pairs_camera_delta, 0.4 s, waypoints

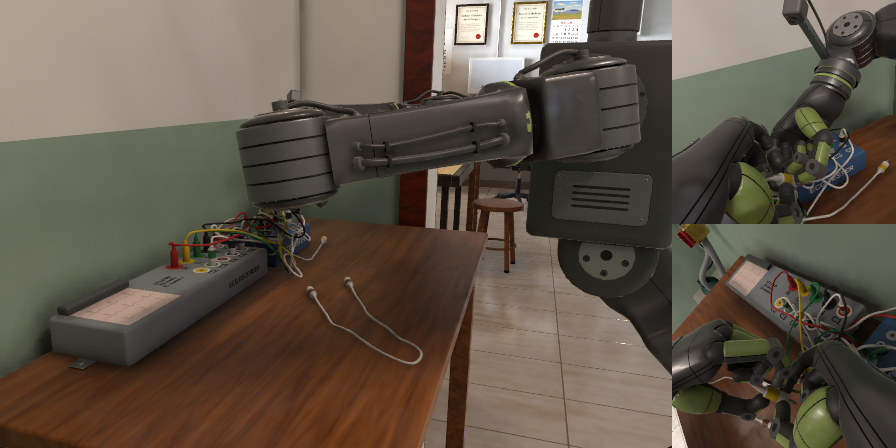R -49 -34 1015, 52 65 -55, -84 51 -18, 1, tips 17 35 106, 20 56 108, 6 45 62, -10 43 56, -22 41 51. L -59 -48 1013, -6 65 76, 81 48 -34, 10, tips 17 -28 105, 18 -63 107, 6 -44 72, -10 -40 65, -22 -39 59. Base. Camera 333, 1 -97 -23

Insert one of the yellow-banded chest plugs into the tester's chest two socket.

R: position x=+0 y=+0 z=+0 rotation rx=+0.1 ry=+0.0 rz=+0.0 grip=-1 thumb thumb_x=+2 thumb_y=+8 thumb_z=-4 index index_x=+1 index_y=-9 index_z=-5 middle middle_x=+0 middle_y=+0 middle_z=+0 ring ring_x=+0 ring_y=+0 ring_z=+0 little little_x=+0 little_y=+0 little_z=+0 | L: position x=+0 y=+2 z=+2 rotation rx=+0.1 ry=+0.0 rz=+0.0 grip=+2 thumb thumb_x=+0 thumb_y=+0 thumb_z=+1 index index_x=-1 index_y=-3 index_z=+1 middle middle_x=+0 middle_y=+0 middle_z=+3 ring ring_x=+0 ring_y=+0 ring_z=+1 little little_x=+0 little_y=+0 little_z=+1 | base forward=+0 left=+0 turn_left=+0.0
